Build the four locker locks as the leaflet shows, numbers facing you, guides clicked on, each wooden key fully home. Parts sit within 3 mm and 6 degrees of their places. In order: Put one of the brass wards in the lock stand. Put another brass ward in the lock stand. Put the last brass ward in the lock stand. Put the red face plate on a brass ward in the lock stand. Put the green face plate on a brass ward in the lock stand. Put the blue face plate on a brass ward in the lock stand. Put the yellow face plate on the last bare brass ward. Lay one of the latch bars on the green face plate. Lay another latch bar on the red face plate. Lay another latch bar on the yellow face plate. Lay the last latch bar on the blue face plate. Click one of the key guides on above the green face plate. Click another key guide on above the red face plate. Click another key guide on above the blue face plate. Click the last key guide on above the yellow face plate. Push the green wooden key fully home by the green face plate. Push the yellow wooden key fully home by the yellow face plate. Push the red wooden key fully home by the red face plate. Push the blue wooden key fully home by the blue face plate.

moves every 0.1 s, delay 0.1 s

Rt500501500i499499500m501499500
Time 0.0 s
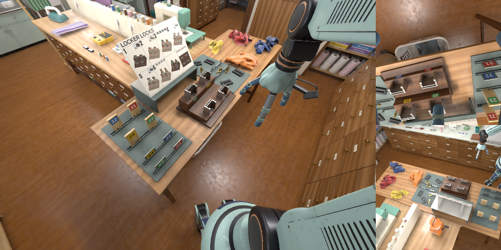C556 R563590331500600501401500486142t500418647i571541647m429541647e549504248

Ri496498501m504498501
Rt500519506i483491505m517491505
Rt500524507i483491505m517491505
Rt500524506i483490504m517490504
Rt500519502i483490502m517490502
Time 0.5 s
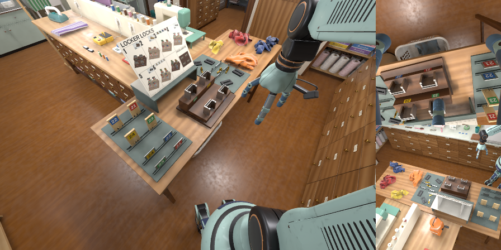C556 R563590331500600501401500486118t500434652i558534651m442534651e549504248

Rt500512501i483490501m517490501
Rt500509500i483490500m517490500
Rt500508499i484490499m516490499
Rt500508498i484490497m516490497
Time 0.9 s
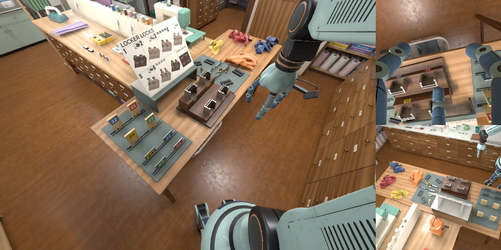C556 R563590331500600501401500486074t500453654i538522653m462522653e549504248

Rt500508497i484491496m516491496
Rt500509496i485492495m515492495
Rt500509496
Rt500509496
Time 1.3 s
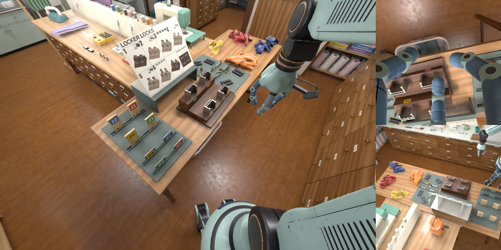C556 R563590331500600501401500486037t500464651i519511649m481511649e549504248

Rt500506497 B501499501
Ri499499500m501499500 B503497502
B505494504
B508491506
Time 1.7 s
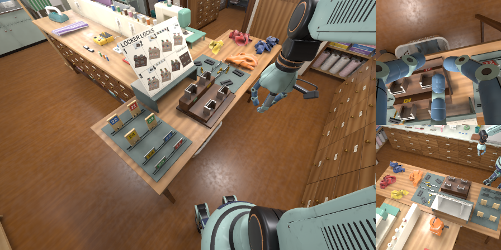C556 R563590332500600501401501486023t500473647i514508647m486508647e549504248

B511488509
B514486511
B517483512
B519480514
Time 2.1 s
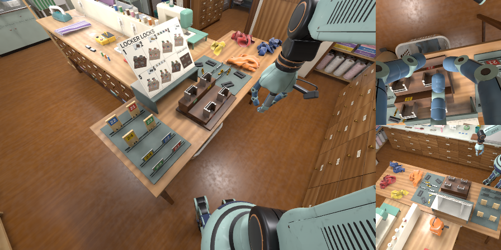C556 R563590332500600501401501486022t500474647i513508647m487508647e549504248

B521478516
B523476518
B526473520
B528471521
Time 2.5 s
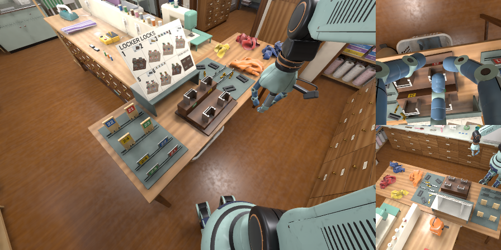C556 R563590332500600501401501486022t500474647i513508647m487508647e549504248

B529470522
B531468523
B533467525
B535465526
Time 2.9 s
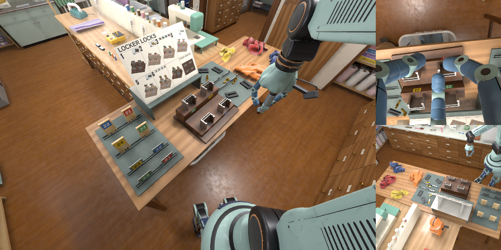C556 R563590332500600501401501486022t500474647i513508647m487508647e549504248

B536464527
B535464527
B536463527
B537462528
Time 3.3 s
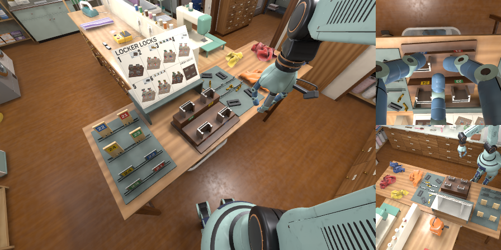C556 R562590331500600501401500486022t500474647i513508647m487508647e549504248

B538462528
B537462528
B538462529
B537463528
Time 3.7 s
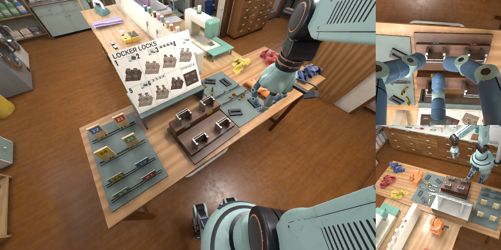C556 R563590331500600501401501486022t500474647i513508647m487508647e549504248

B535464527
B534464526
B534465526
B533466525
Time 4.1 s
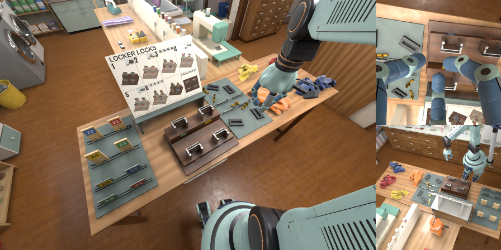C556 R563590332501600501401501486022t500474647i513508647m487508647e549504248

B532468524
B530469522
B528471521
B526473520
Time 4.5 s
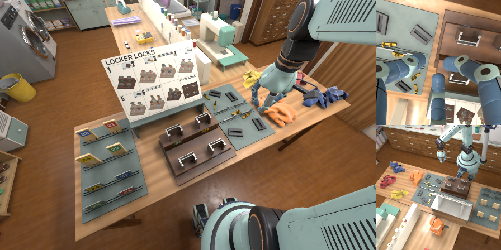C556 R563590331500600501401501486022t500474647i513508647m487508647e549504248

B525475519
B523477517
B519480515
B516482513
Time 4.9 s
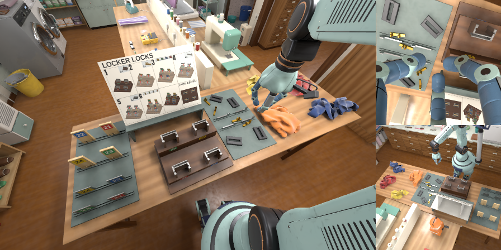C556 R562590331500600501401500486022t500474647i513508647m487508647e549504248

B514484511
B512487509
B509491507
B507494505
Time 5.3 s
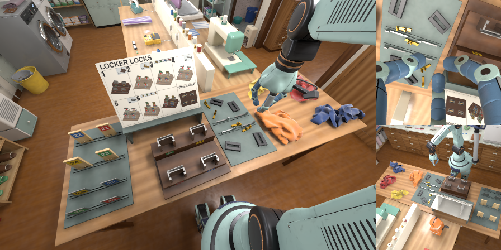C556 R562590331500600501401500486022t500474647i513508647m487508647e549504248

B504496503
hold
hold
hold
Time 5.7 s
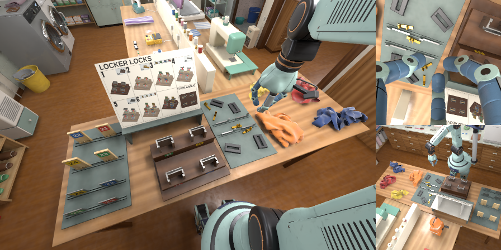C556 R562590331500600501401500486022t500474647i513508647m487508647e549504248

hold
hold
R498508510500509500500
R494518521500520500500
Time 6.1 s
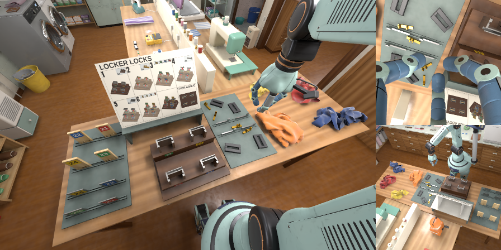C556 R563590331500600501401500486022t500474647i513508647m487508647e549504248

R491525530500527500500
R490528534500532500500
R490530536500534500500
R490530536501534500500
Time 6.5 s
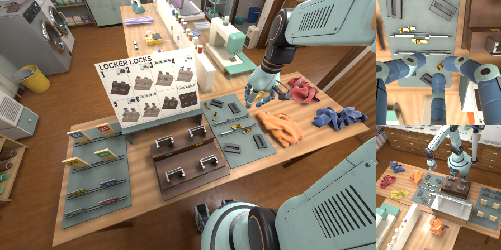C556 R559600343501600500403501525022t500474647i513508647m487508647e551506262

R489531536501534500500
R489531537501535500500
R490530537501535500500
R490531537501535500500
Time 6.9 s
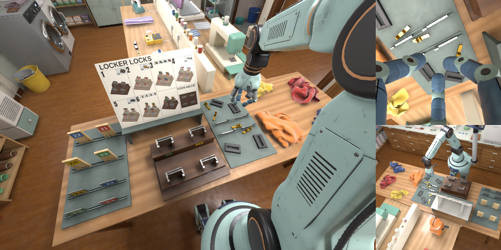C556 R554613359501600500428501570022t500474647i513508647m487508647e551513281

R489531537501535500500
R489531536501534500500
R489532537501535500500
R489531537501534500500
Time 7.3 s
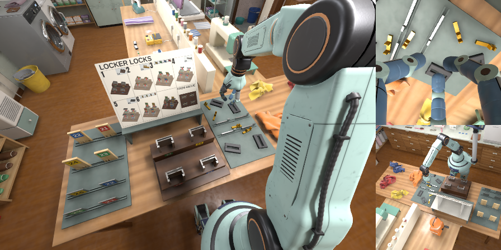C556 R549627375501600499474501597022t500474647i513508647m487508647e550525299

R488530536501534500500
R487530535501535500500
R485531535501535500500
R483532535501535500500
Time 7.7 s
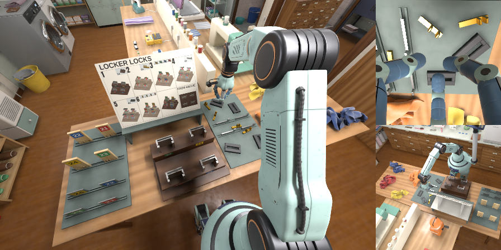C556 R544641391500600499526501597022t500474647i513508647m487508647e547540313

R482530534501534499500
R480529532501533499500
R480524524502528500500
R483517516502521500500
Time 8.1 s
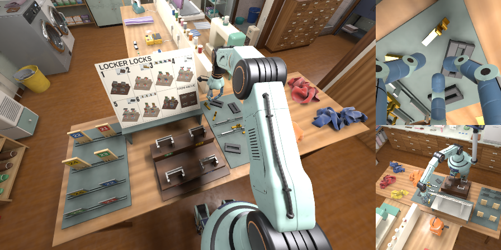C556 R535654406501600498571501571022t500474647i513508647m487508647e543561325

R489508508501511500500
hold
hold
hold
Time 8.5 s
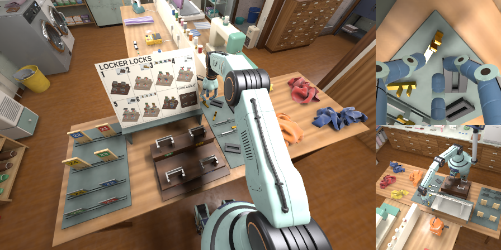C556 R530659410501600499583500555022t500474647i513508647m487508647e541569328

hold
R496500505
R492500510
R491501512500499500500
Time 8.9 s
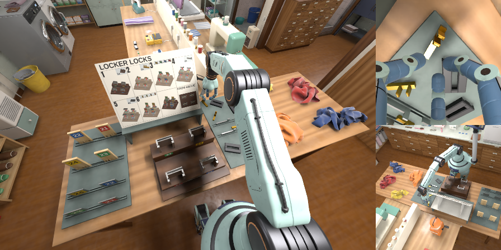C556 R530659411500600500583500556022t500474647i513508647m487508647e540570329

R493501510
R496501505
R498500501
hold
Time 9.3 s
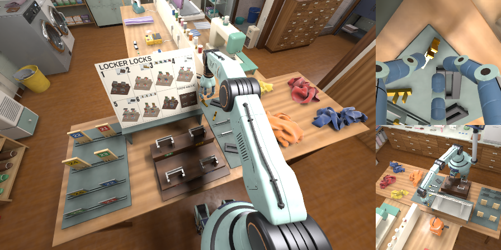C556 R527659414500600500583500556022t500474647i513508647m487508647e539578330

hold
R501508501498500504500
R501517501496500507500
R500521500496500506500
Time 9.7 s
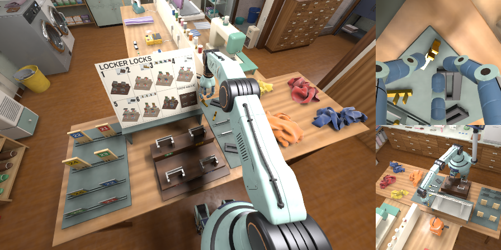C556 R527660415498600499583502556022t500474647i513508647m487508647e540580331

R499518499
R499510499
hold
hold
